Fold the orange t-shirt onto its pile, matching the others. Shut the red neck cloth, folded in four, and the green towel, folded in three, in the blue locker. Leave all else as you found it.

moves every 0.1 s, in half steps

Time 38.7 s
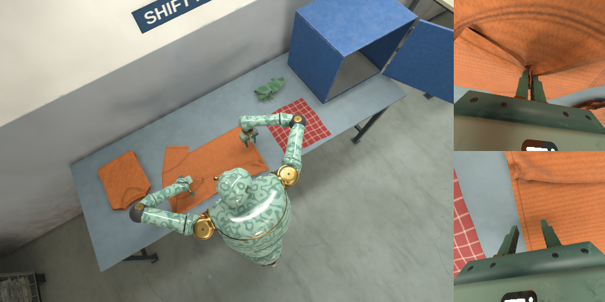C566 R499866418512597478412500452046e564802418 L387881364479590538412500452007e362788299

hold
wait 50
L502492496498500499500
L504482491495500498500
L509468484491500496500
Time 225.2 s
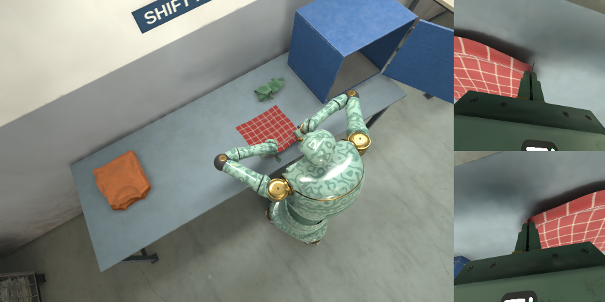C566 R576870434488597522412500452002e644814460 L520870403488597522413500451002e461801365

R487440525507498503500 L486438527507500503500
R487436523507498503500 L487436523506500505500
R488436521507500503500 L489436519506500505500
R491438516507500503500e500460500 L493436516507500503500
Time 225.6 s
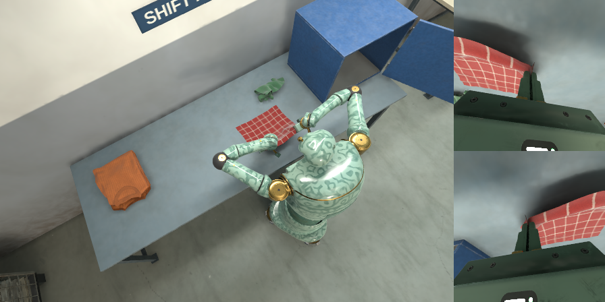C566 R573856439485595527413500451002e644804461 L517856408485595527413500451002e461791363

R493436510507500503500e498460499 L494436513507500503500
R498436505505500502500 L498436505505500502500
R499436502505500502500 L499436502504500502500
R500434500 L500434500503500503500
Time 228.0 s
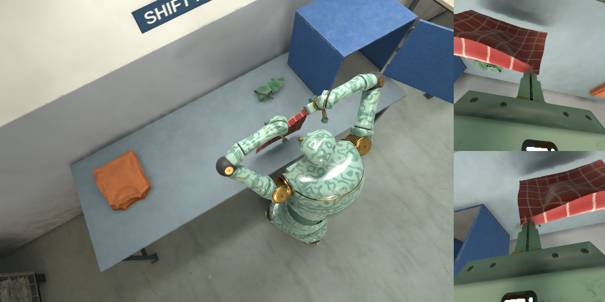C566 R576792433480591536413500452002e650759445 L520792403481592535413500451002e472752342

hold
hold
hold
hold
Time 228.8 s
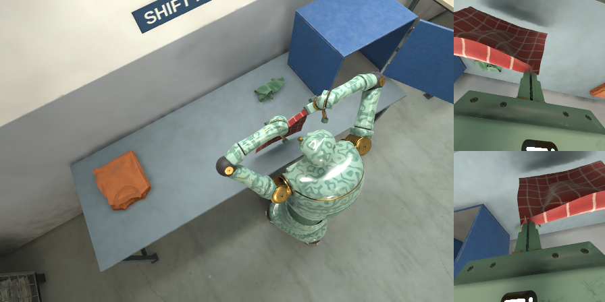C566 R576792433480591536413500452002e650759445 L520792403481592535413500451002e472752342

L500498500502502501500
hold
L501500498500500500500
hold
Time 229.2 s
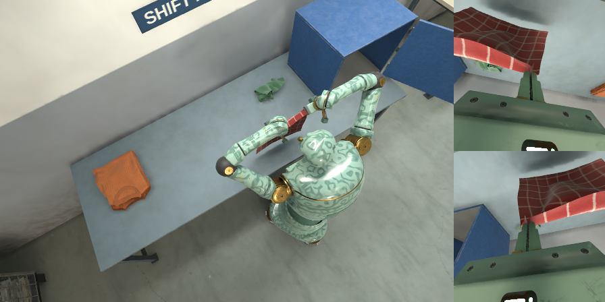C566 R576792433480591536413500452002e650759445 L520792403481591536412500452002e471753342

hold
hold
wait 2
R503506499 L501506498
R504516495 L502514495
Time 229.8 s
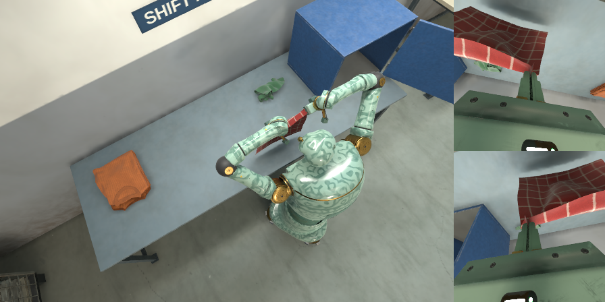C566 R576793433480591536413500452002e651759446 L520793402481591536412500452002e471753342

R506526492 L506524492
R505532489e497516512 L508532488
R506536487 L508538488
R508538488 L506538487
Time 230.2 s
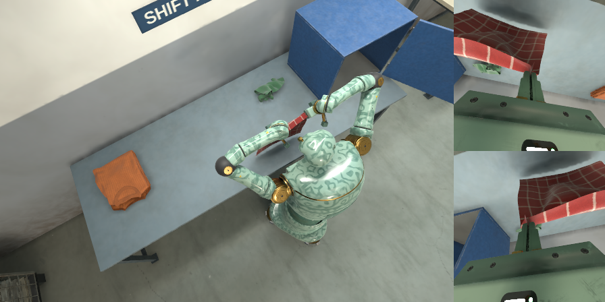C566 R577799431480591536412500452002e650762448 L522800400481591536412500452002e470754343

R508538488 L506536487
R508536488 L508534488499500502500e493512515
R507528490 L507528490e496510514
R505520494498500499500 L503520493e498506505
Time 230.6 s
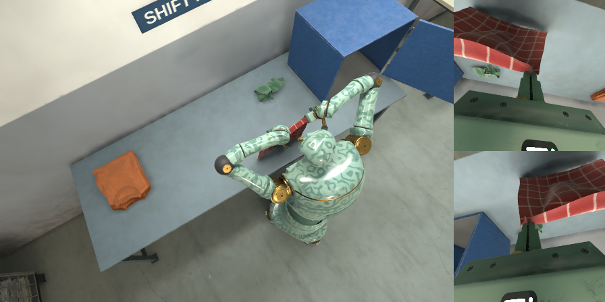C566 R579807429480591536413500452002e650764449 L523807398480591536412500452002e469756345

R502510496 L502510496
hold
hold
R496502509 L496502509502500501500
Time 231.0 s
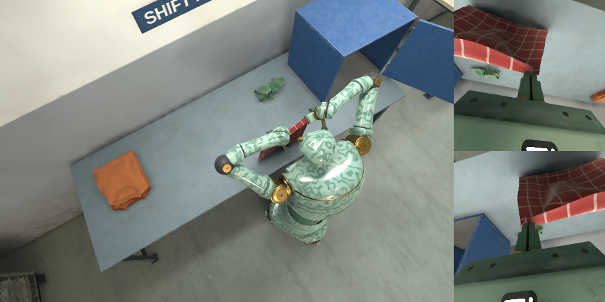C566 R579809429480591536413500452002e650765449 L523808398480591536412499452002e469757346

R467518558504498502500 L469518558504500502500
R436538612505498502500e470576541 L437538614505500502500
R420566644505500504500e463608549 L419566645505500502500e480548535
R419588645506500505500e463622543 L418588647507500503500e475604561
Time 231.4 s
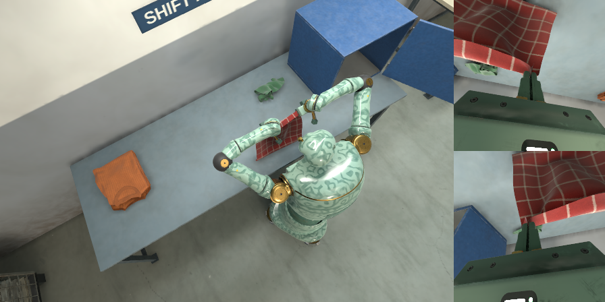C566 R568817449480591537413500451002e645779457 L512817418479591537412500452002e466765353

R432608627508500506500e464626532 L431604629509500504500e473640569
R441620607508500506500e472622518 L438622608509500504500e482630553
R454616582508500506500e479608508 L452618582
R468598560 L467600558505500502500
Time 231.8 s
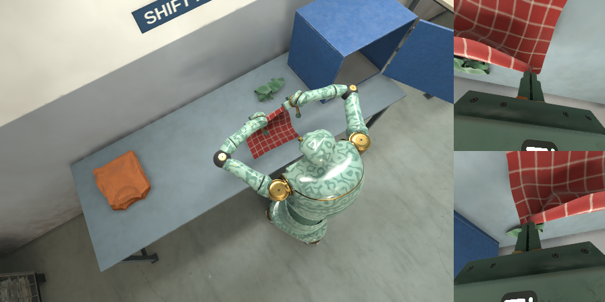C566 R556838470478589540413500451002e638803461 L500838440478589540412499452002e462790365

R479578537 L478578538505500502500
R487556523 L487556525
R492530512 L493530510
R498508504502500501500
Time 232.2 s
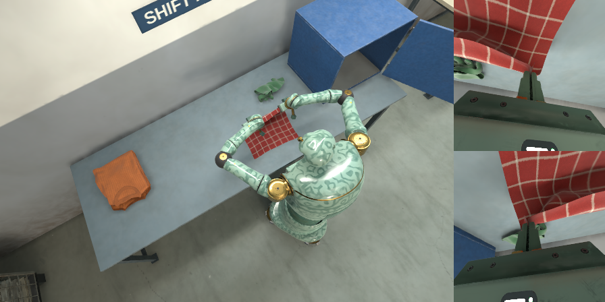C566 R552854478477588541413500451002e637813461 L496853447477588542412500452002e463800368

L500498500
R501498498
hold
hold
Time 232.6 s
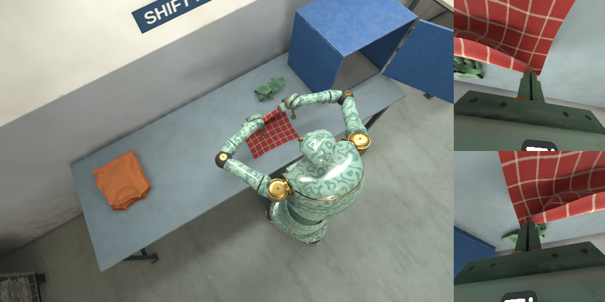C566 R552854478477588542413500451002e637813461 L496853447477588542412500452002e463800368

hold
hold
R501500492 L503502493
R505504485498500499500 L504506486498500499500
R507508475495500498500 L506510476495500498500
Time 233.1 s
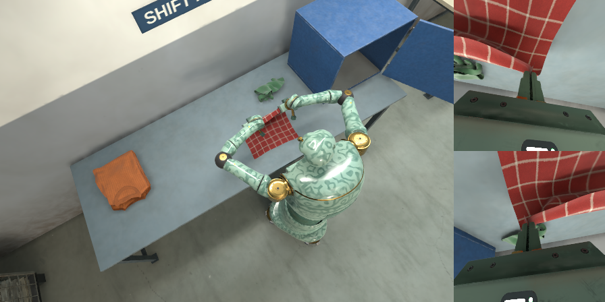C566 R552854477477588541413500451002e637813461 L496854446477588542412500452002e462800367

R510512467493502497500 L510514469493500497500
R513516462494502495500 L511516466493500497500
R513516457494502495500 L513518462493502497500
R513516456493502497500 L514518460492502494500
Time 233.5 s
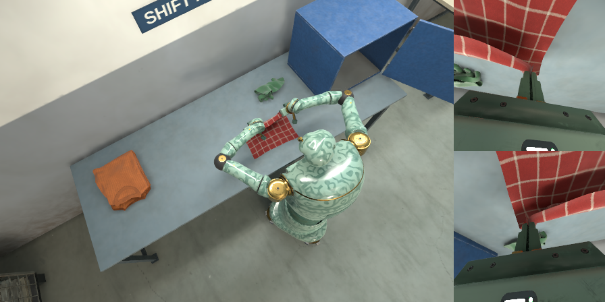C566 R554858469480591537412500452002e637813461 L499858439479590538412500453002e461801365

R514518458491502496500 L514518460492502494500
R514518458491502496500 L513518462491500496500
R514518458491502496500 L513520462491500496500
R517518457494502495500 L515520461491502496500
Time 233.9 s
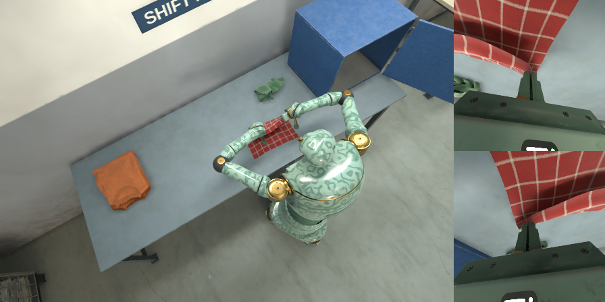C566 R557861461482593533411500454002e637813461 L501861432483593533412500453002e459802362

R517518457494502495500 L515518461493502497500
R516518459493500497500 L515518461493500497500
R516518459491500496500 L515518461493500497500
R517518457491502496500 L515518461493502497500
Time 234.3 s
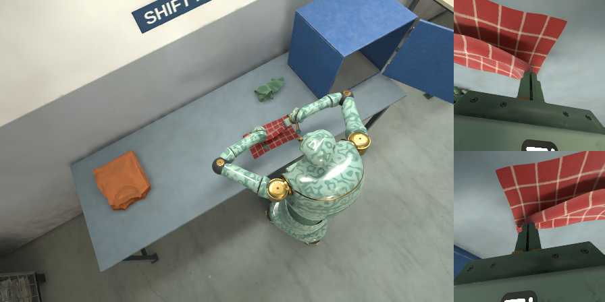C566 R561866451486595528411500454002e637814461 L505866423486595527411500454002e458803360

R517518457493502497500 L515518461493502497500
R518520460493500497500 L517518462493500497500
R518520460493500497500 L519520463493500497500
R517520462493502497500e499516497 L519522463493502497500
